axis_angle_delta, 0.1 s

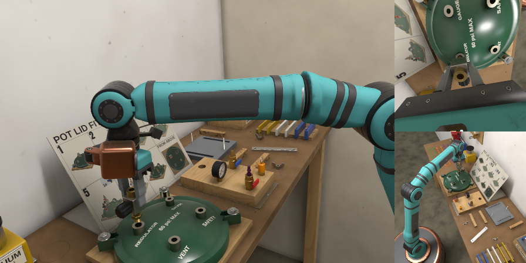R 491 643 1032, 0 0 -100, -92 -39 0, 35. Camera -114 829 1429, 79 -48 -37, -55 -83 -8

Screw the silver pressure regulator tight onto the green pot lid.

position: 0.0 0.0 -0.2; rotation: 0.05 1.00 -0.05 0.1; gripper: 0.0
